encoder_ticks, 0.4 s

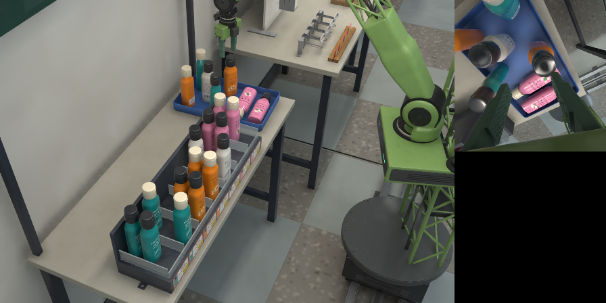R joints 18 34 100 0 46 16, 808 -248 228, 0 0 -100, -57 -82 0, 58. Torso joints 610. Base. Camera 579 1620 1374, 9 -74 -67, -99 -12 0
2256,2435,3185,2049,2571,2231,58,610,0,0,2048

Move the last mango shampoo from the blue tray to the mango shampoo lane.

2256,2435,3185,2049,2572,2231,58,610,-3,-9,2031
